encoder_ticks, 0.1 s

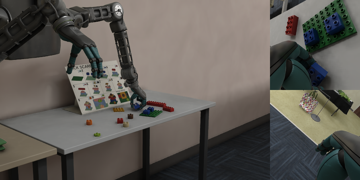R joints 44 47 -22 113 46 -96 31, 563 -298 1137, 0 0 -100, 100 0 0, 96, tips 15 -12 123, 21 106 124, 4 106 125, -13 107 122. L joints -17 103 -61 98 11 -20 106, 153 682 763, -41 11 -90, -81 -51 30, 26, tips 15 -26 124, 24 -66 125, 7 -68 125, -10 -41 65. Torso joints 402. Base. Camera 1265 -1163 1308, -51 84 -20, 86 52 0
2548,2580,1797,3328,2573,950,2404,96,15,-12,123,21,106,124,4,106,125,-13,107,122,1855,3221,1354,3167,2178,1820,3254,26,15,-26,124,24,-66,125,7,-68,125,-10,-41,65,402,0,0,2048

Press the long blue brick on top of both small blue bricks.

2548,2580,1797,3328,2573,950,2404,96,15,-12,123,21,106,124,4,106,125,-13,107,122,1855,3221,1354,3167,2178,1820,3253,32,15,-22,124,24,-73,125,7,-71,125,-10,-40,66,402,0,0,2048
